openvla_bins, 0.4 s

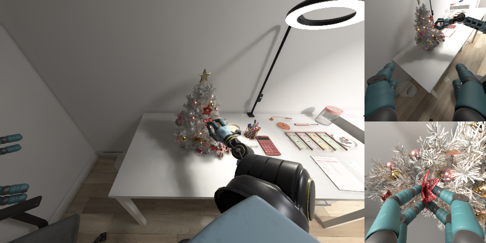R 159 14 657, -37 -50 78, 4 84 55, 11, tips 19 -12 130, 19 16 131, -19 10 130, -19 -7 130. L -360 97 261, 54 0 84, 62 68 -40, 112, tips 19 66 131, 19 -66 131, -19 -66 131, -19 66 131. Camera 689, 0 -77 -64

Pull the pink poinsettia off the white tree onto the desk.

150 146 93 114 109 102 0 128 130 127 128 125 127 128 125 126 128 130 127 128 128 128 128 128 128 255 128 128 128 128 128 128 128 128 128 128 128 128
